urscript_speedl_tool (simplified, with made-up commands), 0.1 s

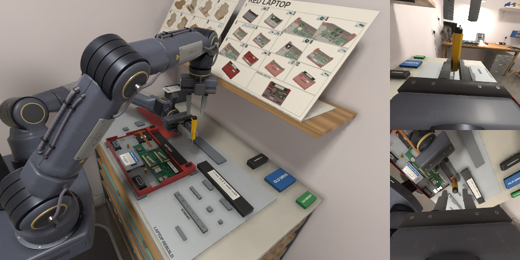R 36 349 644, 0 100 0, 99 0 10, 36. L 33 449 649, 58 0 -81, -81 0 -58, 19. Base. Camera 620, 5 55 83, 100 -10 0

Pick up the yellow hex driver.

right: speedl(in_tool([0.000, -0.001, 0.090, 0.00, 0.00, 0.00]), a=5)
right: rq_move(171)
left: speedl(in_tool([0.000, 0.000, 0.000, 0.00, 0.00, 0.00]), a=5)
left: rq_move(223)
set_base([0.000, 0.000, 0.00])
